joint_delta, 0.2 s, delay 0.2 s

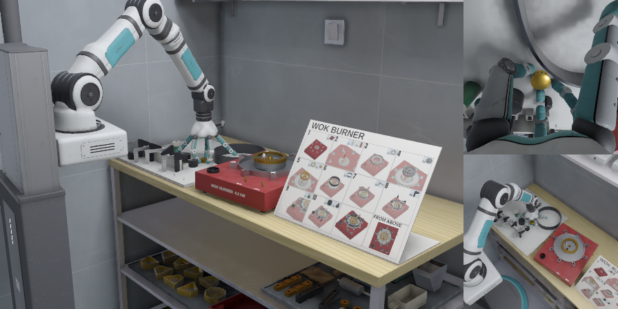R joints -19 46 96 0 38 152, 593 188 23, 0 0 -100, -67 -74 0, 43, tips 0 -30 146, 111 -36 131, 17 24 146, -18 23 147, -113 -37 129. Torso joints 688. Base. Camera -443 -1584 626, 53 80 -28, 84 -55 -1

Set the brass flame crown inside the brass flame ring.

R500500500500500500491t500505500i502499498m498497500r502497500l499500499 B500500500
